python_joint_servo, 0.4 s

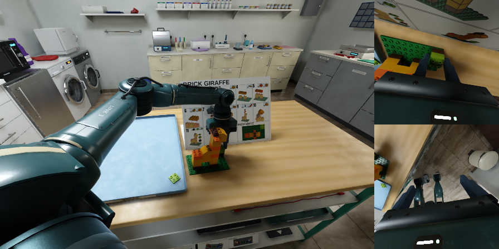R joints 124 45 -96 99 117 -104 56, 422 -201 316, 0 0 -100, 0 -100 0, 110. L joints 90 28 -103 65 108 -81 76, 547 169 47, -17 -14 -98, 67 -74 -1, 37. Torso joints 380. Base. Camera 103 47 483, 68 43 -59, 54 -84 0
right.servo_j([2.156, 0.777, -1.671, 1.726, 2.037, -1.811, 0.985])
right.gripper.move(0.110)
left.servo_j([1.567, 0.486, -1.797, 1.132, 1.883, -1.419, 1.335])
left.gripper.move(0.037)
torso.move(0.380)
base.move(0.000, 0.000, 0.000)

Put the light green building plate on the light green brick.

right.servo_j([2.156, 0.777, -1.671, 1.728, 2.037, -1.810, 0.986])
left.servo_j([1.579, 0.498, -1.791, 1.136, 1.888, -1.434, 1.333])
left.gripper.move(0.043)
